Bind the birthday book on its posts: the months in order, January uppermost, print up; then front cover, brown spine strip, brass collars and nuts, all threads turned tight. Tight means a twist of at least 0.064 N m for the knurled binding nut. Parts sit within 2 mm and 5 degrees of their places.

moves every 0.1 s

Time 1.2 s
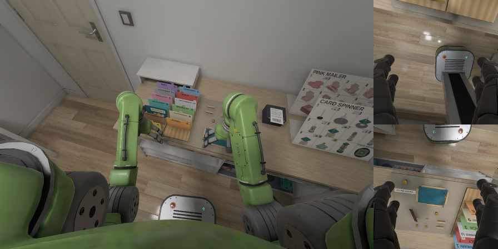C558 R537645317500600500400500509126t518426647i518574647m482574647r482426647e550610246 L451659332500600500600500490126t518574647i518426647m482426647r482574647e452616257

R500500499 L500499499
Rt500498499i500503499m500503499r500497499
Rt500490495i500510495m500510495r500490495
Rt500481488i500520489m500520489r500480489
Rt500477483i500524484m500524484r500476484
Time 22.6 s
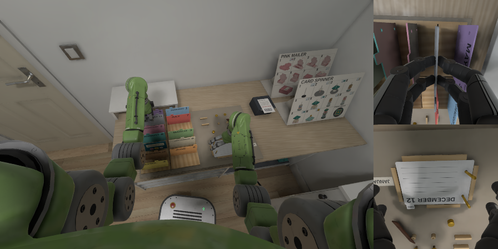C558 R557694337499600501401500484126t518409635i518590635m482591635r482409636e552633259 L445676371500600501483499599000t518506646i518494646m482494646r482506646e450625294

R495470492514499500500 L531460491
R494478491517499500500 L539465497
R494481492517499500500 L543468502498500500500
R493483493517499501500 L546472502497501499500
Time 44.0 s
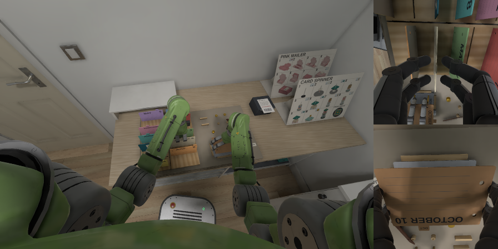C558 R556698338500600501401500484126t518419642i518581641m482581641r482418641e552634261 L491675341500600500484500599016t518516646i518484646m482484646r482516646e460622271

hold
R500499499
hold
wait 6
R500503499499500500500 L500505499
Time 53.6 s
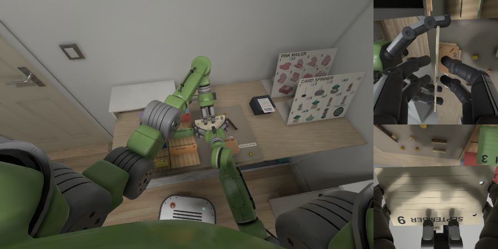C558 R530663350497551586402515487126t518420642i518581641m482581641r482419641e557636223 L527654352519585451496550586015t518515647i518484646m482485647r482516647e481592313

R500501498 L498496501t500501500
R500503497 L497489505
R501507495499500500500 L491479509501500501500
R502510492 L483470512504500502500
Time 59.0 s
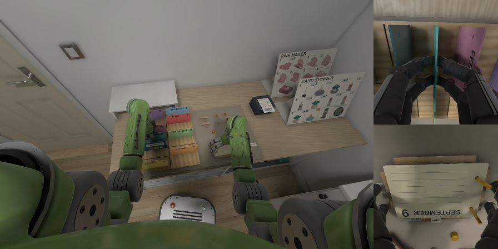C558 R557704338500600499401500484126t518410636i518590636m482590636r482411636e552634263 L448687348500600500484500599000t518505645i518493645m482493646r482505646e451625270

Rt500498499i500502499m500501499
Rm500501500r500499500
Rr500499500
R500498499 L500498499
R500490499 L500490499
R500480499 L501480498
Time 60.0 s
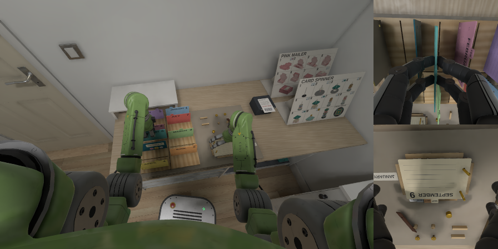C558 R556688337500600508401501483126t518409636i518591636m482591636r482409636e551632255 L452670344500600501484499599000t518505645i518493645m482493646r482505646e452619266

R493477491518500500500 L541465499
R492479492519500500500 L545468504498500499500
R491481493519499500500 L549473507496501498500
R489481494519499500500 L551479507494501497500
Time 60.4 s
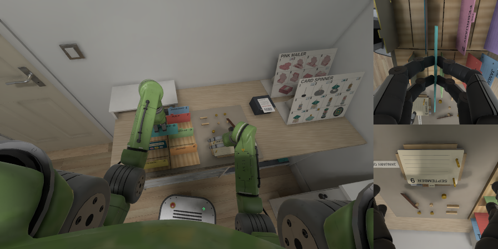C558 R553679335500594534402506483126t518409636i518591636m482591636r482409636e550634238 L470657345500600499484501599000t518505645i518493645m482493646r482505646e456611272

R487480495520499501500 L553486507490501495500
R484479496520499501500 L553491507488502494500
R481479497520499501500 L554495507486502493500
R479479500520499500500 L554498507485502493500
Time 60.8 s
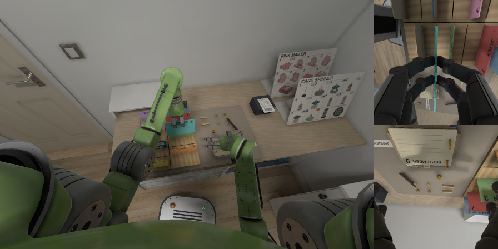C558 R546671335499581558402510484126t518409636i518591636m482591636r482409636e552633223 L492653348507598482487518597000t518505645i518493645m482493646r482505646e464601286

R476479502520499500500 L554499508485502492500
R473479504519499501500 L554500508486502492500
R471479505519498501500 L554501508486502492500
R472481505518498501500 L551502507487502493500
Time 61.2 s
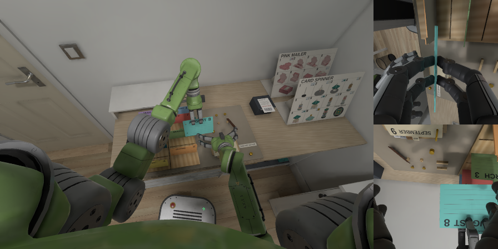C558 R536662337498563578402514486126t518409636i518591636m482591636r482409636e558633215 L514653351515591461493540591000t518505645i518493645m482493646r482505646e474592304

R478484504515499500500 L539502505490501494500
R485489503510499500500 L525501503494500496500
R491494501 L511501501
R496498499502500501500
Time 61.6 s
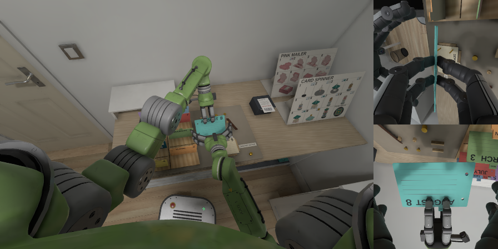C558 R529656339497551586402515487126t518409636i518591636m482591636r482409636e562633214 L527654352519585451496550586000t518505645i518493645m482493646r482505646e481588313

L498500499500500499500
hold
hold
hold
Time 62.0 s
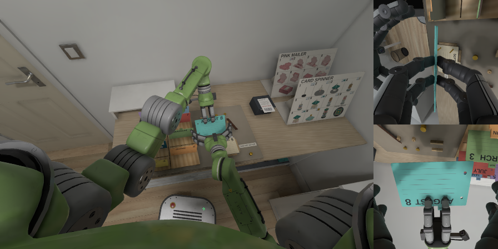C558 R529657339497550586402515488126t518409636i518591636m482591636r482409636e563633215 L527654352519585451497550586000t518505645i518493645m482493646r482505646e482588314

L500499499
R499500502
R500503506
R500508514499500499500
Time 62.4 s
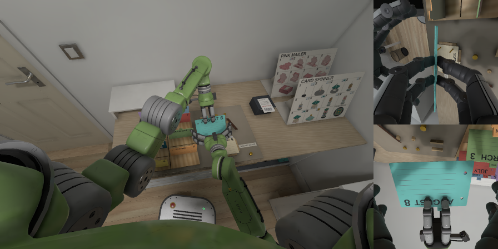C558 R529657340496550586402515487126t518409636i518591636m482591636r482409636e562634216 L527654352519585451497550586000t518505645i518493645m482493646r482505646e481588314

R501513522
R501513525499500500500
R502510519499500500500
R501505511
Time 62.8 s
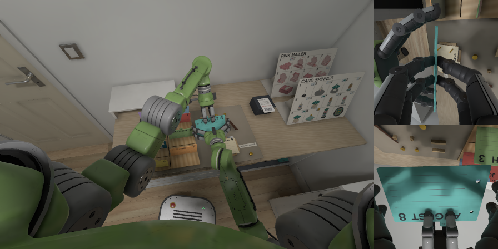C558 R530662349497552586402515487126t518409636i518591636m482591636r482409636e557636222 L527654352519585451497550586000t518505645i518493645m482493646r482505646e482588313

hold
R499500499
hold
Rt500506504i500494504m500493504r500507504
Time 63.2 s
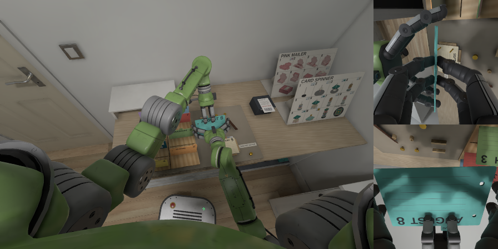C558 R530663350497552586402515487126t518409636i518591636m482591636r482409636e557637224 L527654352519585451497550586000t518505645i518493645m482493646r482505646e481588314

Rt500512508i500489508m500488508r500512508
Rt500511508i500488508m500488508r500512508
Rt500503501i500493503m500493503r500507503
Rt500510503i500481506m500481507r500520507
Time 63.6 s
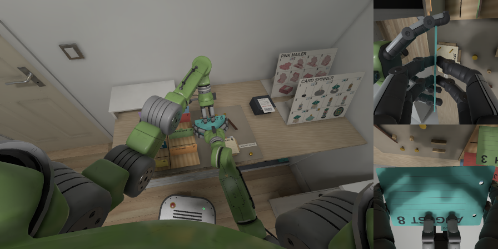C558 R530663350497552586402515487126t518416641i518584641m482584641r482416641e557637223 L527654352519585451497550586000t518505645i518493645m482494646r482505646e482588313

Rt500520506i500467509m500466509r500534509
Rt500522507i500466509m500466509r500537510
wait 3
Lt500489494i500516492m500517491r500483491
Lt500499500i500501500m500501500r500499500
L499499499t500501500i500499500m500499500r500501500
Lt500501500i500499500m500499500r500501500
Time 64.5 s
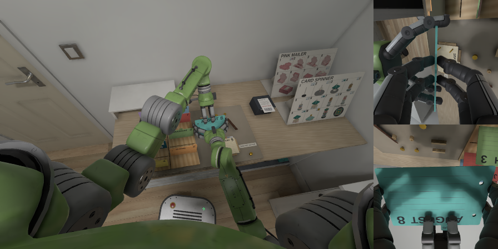C558 R530663350497552586402515487126t518419641i518581641m482581641r482418641e557637223 L527654352519585451497550586000t518508646i518491646m482492647r482508647e482588314

Lt500501499i500499499m500499499r500501499
Lt500502499i500498499m500498499r500502499
Lt500507500i500493500m500493500r500508500
Lt500507501
hold
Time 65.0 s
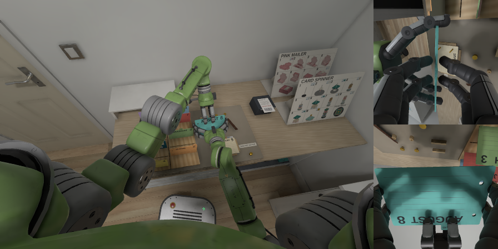C558 R530663350497552586402515487126t518419641i518581641m482581641r482418641e557637223 L527654352519585451497550586012t518514646i518486646m482486646r482514646e482588314

Li500498501
Le500504500
hold
R500501499e500501501 L498496501e499505501
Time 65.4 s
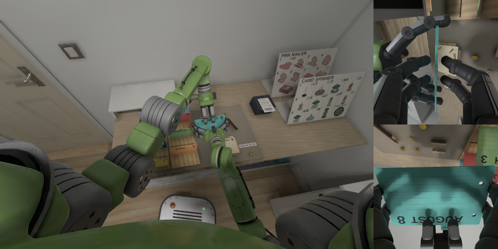C558 R530662350497552586402515487126t518419641i518581641m482581641r482418641e557637224 L527653352519585451497550586016t518516647i518484647m482484646r482516646e481588314

R500503497e500496499 L497488506e499499505
R501507494499500500500e501496496 L491482513502499501500e497496508
R502511492e501498494 L483478520504499502500e495493509
R506513492496500500500e499499496 L474489523508499503500
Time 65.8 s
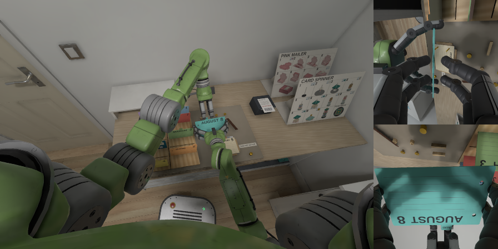C558 R531665348497552585402515487126t518419641i518581641m482581641r482418641e557636222 L523647357518587454495548588016t518516647i518484647m482484646r482516646e480588316

R511513492489500500500e495499502 L465508523513498505500
R514512493484501499500e491499510 L459524521517498507500
R515512494482501499500e490500516 L458530520518497508500
R515512495481501500500e490501520 L458530520518497508500e491526489
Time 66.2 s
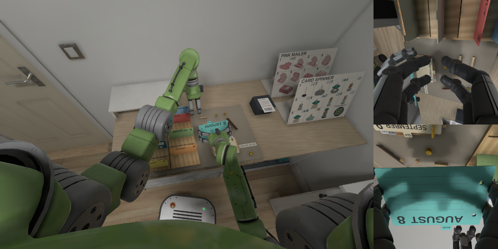C558 R536671346498568574402513485126t518419641i518581641m482581641r482418641e554635224 L508654368512596473489528595016t518516647i518484647m482484646r482516646e474599312

R516512495481501500500e494500514 L458531520518498508500e485537483
R516512495481501499500e492500527 L459531521517498508500e491527489
R516513495480501499500 L461533519514498507500
R516510497481501500500 L467527519511499505500
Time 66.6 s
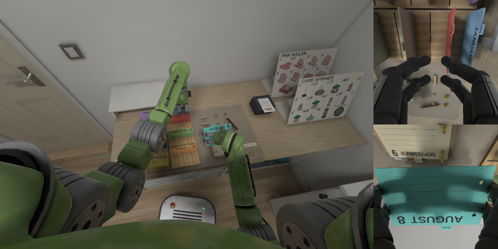C558 R543677343498585553402509483126t518419641i518581641m482581641r482418641e551636234 L492667377502600495484506599016t518516647i518484647m482484646r482516646e468609306

R516512496481501500500 L475523513
R516512495481501499500m500469508r500536509 L486512508503500501500
R516512495481501499500 L495505503
R517513495481502499500
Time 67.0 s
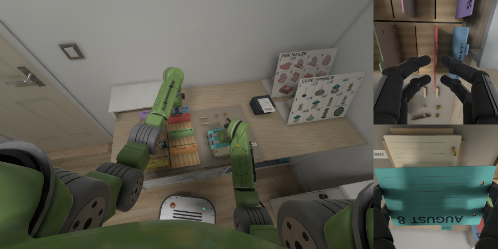C558 R549683341499596529402505482126t518419641i518581641m482581641r482419641e550634246 L485674381500600500484500599016t518516647i518484647m482484646r482516646e466613306

R517515495481502499500
R515518495482501500500 L500499498
R512523496484501500500
R508524497489500500500
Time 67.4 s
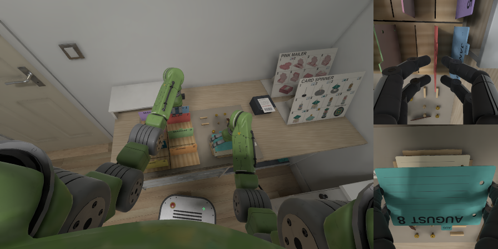C558 R556691339499600505401500484126t518419641i518581641m482581641r482419641e551632259 L485674381500600500484500599016t518516647i518484647m482484646r482516646e466613306

R504518498495500499500
R501510498
hold
R500500499
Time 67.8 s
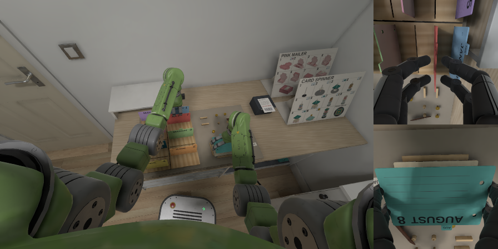C558 R557696338500600500401500484126t518419641i518581641m482581641r482419641e551633261 L485674381500600500484500599016t518516647i518484647m482484646r482516646e466613305

hold
hold
hold
hold
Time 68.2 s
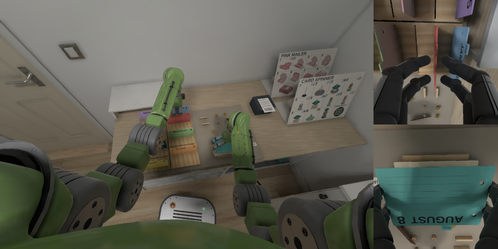C558 R557696338500600500401500484126t518419641i518581641m482581641r482419641e551633261 L485674381500600500484500599016t518516647i518484647m482484646r482516646e466613306

hold
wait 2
R499502499499500500500 L500505499
R499505498 L500512499
R499506499499500500500 L500521499
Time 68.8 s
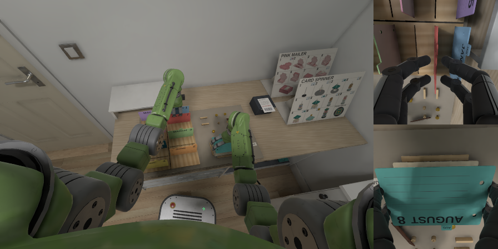C558 R557697338500600499401500484126t518419641i518581641m482581641r482419641e551633261 L485676381500600500484500599016t518516647i518484647m482484646r482516646e466614306

R499505499t500519506i500469508m500471508r500533509 L499527499t500497500i500503500m500502500r500498500
R499504499t500517506i500473508m500474508r500530509 L499524499t500495500i500505500m500505500r500495500
R500506498t500515506i500475508m500477508r500527509 L499516499t500495500i500505500
R500507499t500514505i500476508m500478507r500526508 L500507499t500495500i500505500m500505500r500495500
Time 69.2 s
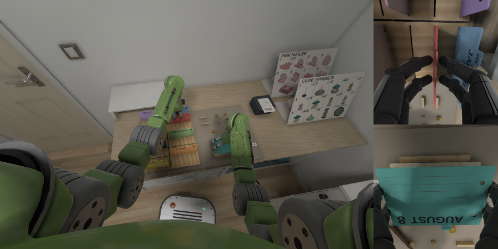C558 R556700338500600499401500484126t518419641i518581641m482581641r482418641e551633261 L485685381500600500484500599007t518511647i518488647m482488646r482513646e466616306

R500508499t500514505i500477508m500479507r500525508 Lt500495500i500505500m500505500r500495500
R500508500t500513505i500479507m500480507r500524508 L500499499t500495500i500505500m500505500r500495500
R500509499t500510504i500484506m500485506r500518507 Lt500496500i500505500m500505500r500495500
Rt500503502i500495503m500495503r500506503 Lt500499499i500502499m500501499r500499499
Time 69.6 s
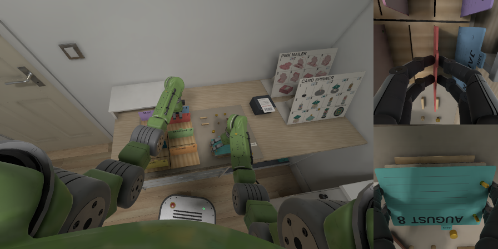C558 R557704338500600499401500484126t518419641i518582641m482582641r482418641e551634262 L485686381500600500484500599000t518507647i518492647m482492647r482508647e466616306

Rt500499500i500501500m500501500r500499500 Lt500490495i500514493m500513493r500488494
Rt500499499i500501499m500501499r500499499 Lt500482490i500526485m500525485r500476486
Rt500499499i500500499m500501499r500499499 Lt500476486i500532479m500532480r500469480
Rt500498498i500501498m500501498r500499498 Lt500477486r500470481
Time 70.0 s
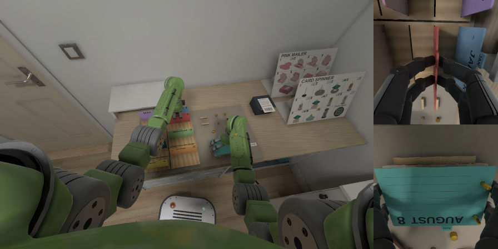C558 R557704338500600499401500484126t518417640i518584639m482584639r482415639e551634262 L485686381500600500484500599000t518506646i518494646m482494646r482506645e466616306

Rt500496497i500503498m500503498r500497498 Lm500530481
Ri500504498m500503498r500497498
Rt500495497m500503498 L500498499t500478487
Ri500503499m500503499r500497499 L500491499
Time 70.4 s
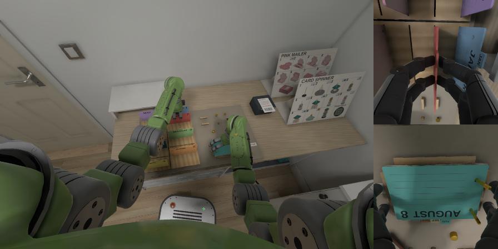C558 R557704338500600499401500484126t518412637i518588637m482587637r482413637e551634262 L485686381500600500484500599000t518506646i518494646m482494645r482506645e466616306

R499498499i500502499m500503499r500497499 L501482499
R499491499i500502499r500498499 L507468500
R500480499t500499500m500501499r500499499 L514459500
R499466498503500500500 L525456501
